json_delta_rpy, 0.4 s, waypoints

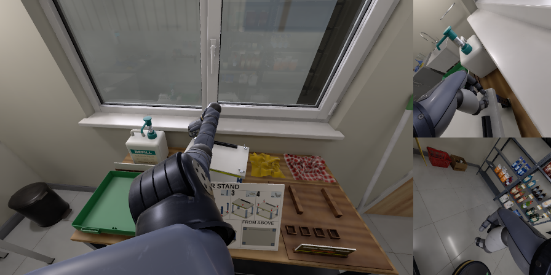R 588 -104 307, 0 -1 -100, 13 -99 1, 7, tips 15 31 125, 16 62 125, 6 44 75, -9 41 66, -21 39 59. L 240 792 215, 0 0 -100, 93 -36 1, 3, tips 15 -34 124, 16 -60 125, 6 -44 74, -10 -40 66, -22 -39 60. Base. Head 72 39. Camera 77 82 796, 24 74 -63, 95 -31 0

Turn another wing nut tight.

{"right": {"position": {"x": -0.1, "y": -0.1, "z": 0.0}, "thumb": {"thumb_x": 0.2, "thumb_y": 0.0, "thumb_z": 0.0}, "index": {"index_x": -0.1, "index_y": -0.1, "index_z": 0.0}, "middle": {"middle_x": 0.0, "middle_y": -0.1, "middle_z": 0.0}, "ring": {"ring_x": 0.0, "ring_y": 0.0, "ring_z": -0.8}, "little": {"little_x": 0.2, "little_y": 0.0, "little_z": 0.1}}, "left": {"position": {"x": -1.8, "y": -0.2, "z": -0.6}, "rotation": {"roll": 0.0, "pitch": 0.1, "yaw": -34.0}, "thumb": {"thumb_x": 0.0, "thumb_y": 0.1, "thumb_z": 0.0}, "index": {"index_x": -1.2, "index_y": -0.3, "index_z": 1.0}, "middle": {"middle_x": -0.4, "middle_y": 0.0, "middle_z": -0.5}, "ring": {"ring_x": -0.1, "ring_y": -0.1, "ring_z": 0.1}, "little": {"little_x": 0.2, "little_y": 0.0, "little_z": 0.0}}, "base": {"forward": -0.1, "left": 0.0, "turn_left": 0.0}, "head": {"pan": -0.1, "tilt": 0.0}}
